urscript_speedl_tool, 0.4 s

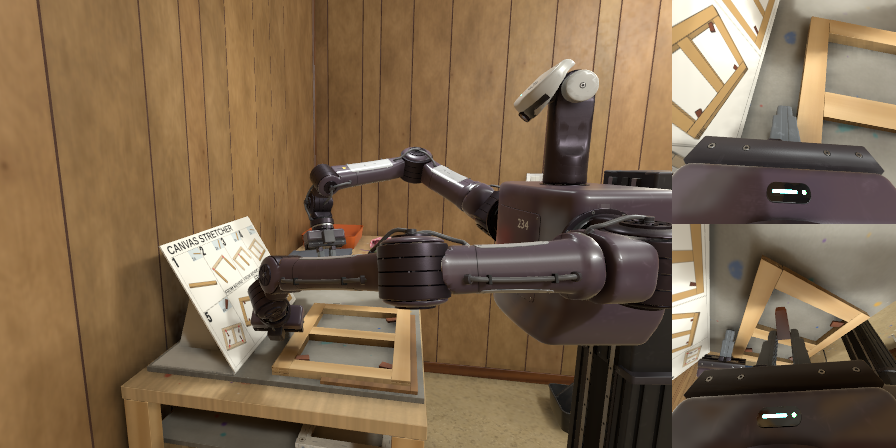R -19 308 1003, 15 91 -39, 93 0 36, 18. L -123 413 852, 6 70 71, 100 0 -8, 0. Base. Camera 444, 0 17 99, 100 0 0

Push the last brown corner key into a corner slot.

speedl(in_tool([-0.039, 0.020, 0.103, -0.30, 0.00, -0.64]), a=5) # right
rq_move(255) # right
speedl(in_tool([0.000, 0.000, 0.000, 0.00, 0.00, 0.00]), a=5) # left
rq_move(255) # left
set_base([0.000, 0.000, 0.000])
